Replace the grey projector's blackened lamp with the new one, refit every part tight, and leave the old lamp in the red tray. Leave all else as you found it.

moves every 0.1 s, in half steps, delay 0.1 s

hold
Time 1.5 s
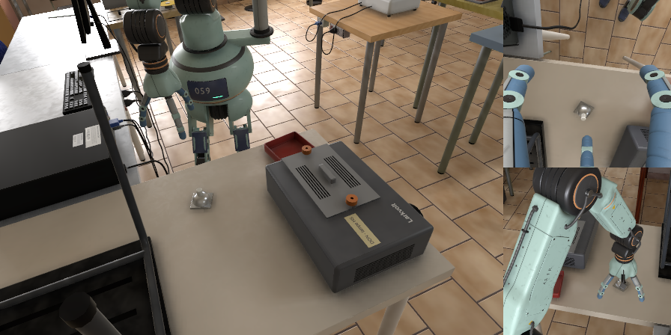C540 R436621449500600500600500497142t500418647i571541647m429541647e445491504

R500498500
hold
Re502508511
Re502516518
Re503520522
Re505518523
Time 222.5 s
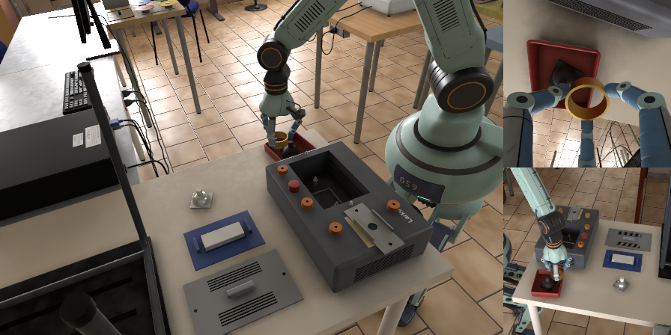C540 R507642449500600501401500487052t500466647i529517646m470517647e574523433

R397500431500492500500
R397500431499494502500
R397500431499494502500
R398500429497492501500
R397500431497492501500
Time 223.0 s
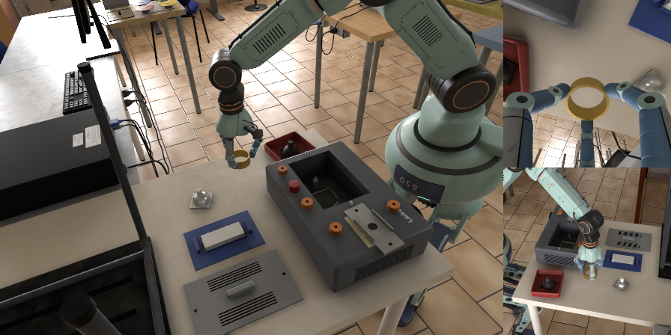C540 R478642430501600501402501480052t500466647i529517646m470517647e556537429

R399500432499492502500
R411502441499494502500
R426502450499496502500
R452504468499496502500m514490495
R474506484
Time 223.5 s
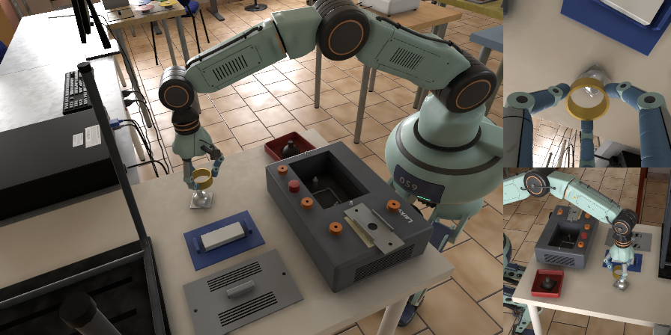C540 R455643414501600501403501475052t500466647i529517646m470517647e540559423

R489504494
hold
R500500500499500502500
hold
hold
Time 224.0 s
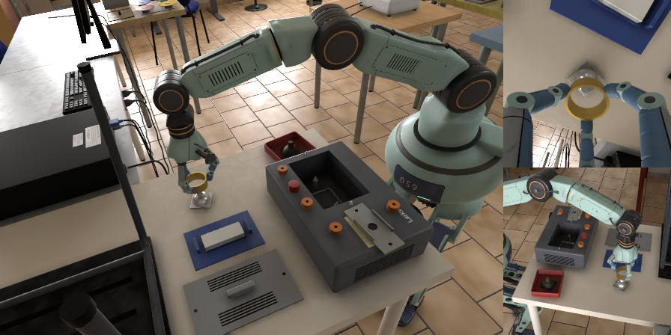C540 R453644413500600501403500474052t500466647i529517646m470517647e537564423

R501510503
R503524503501500498500
R501540503
R499550502
R502546501
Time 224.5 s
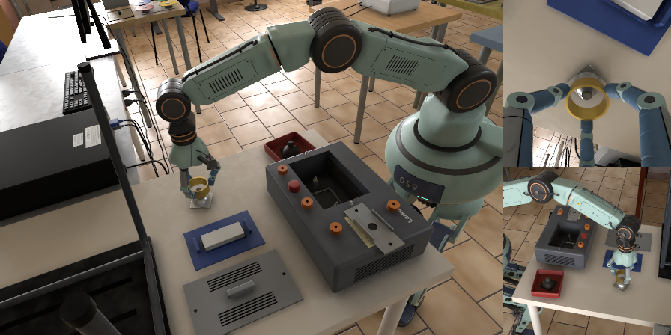C540 R453650413501600501403501474052t500466647i529517646m470517647e536565423

R502532501
R500520500
R500518500
hold
hold
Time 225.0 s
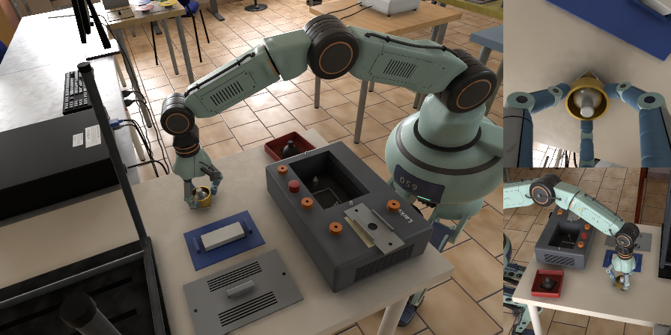C540 R453658413501600501403501474052t500466647i529517646m470517646e535569422

hold
R500500500
Rt500508497i491494497m511493496
Rt500503499i497498499m504498499
Rt500499500i501501500m499501500
Rt500497500i503502500m497502500
Rt500495500i504503500m496502500
Ri503502500
hold
